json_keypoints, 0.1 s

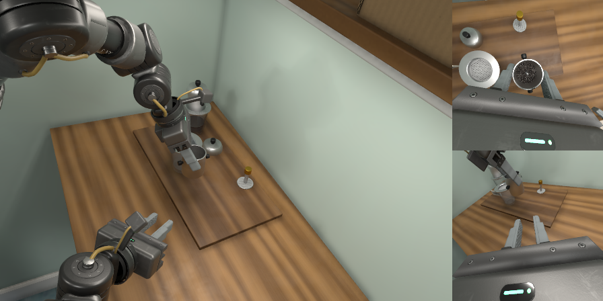R 475 199 138, 27 89 -36, 96 -29 0, 24. L 503 394 151, 44 11 -89, 24 -97 0, 54. Camera 587 -217 710, -2 76 -65, 98 13 13
{"right": {"points": [441.5, 92.0, 181.2, 453.4, 205.4, 137.7, 495.6, 192.4, 137.7]}, "left": {"points": [450.3, 381.4, 257.9, 511.3, 358.3, 150.7, 493.9, 430.1, 150.8]}}

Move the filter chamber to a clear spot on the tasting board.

{"right": {"points": [441.6, 92.1, 181.3, 453.4, 205.5, 137.7, 495.7, 192.5, 137.7]}, "left": {"points": [470.2, 353.3, 225.4, 527.1, 325.6, 118.7, 522.0, 388.4, 118.3]}}
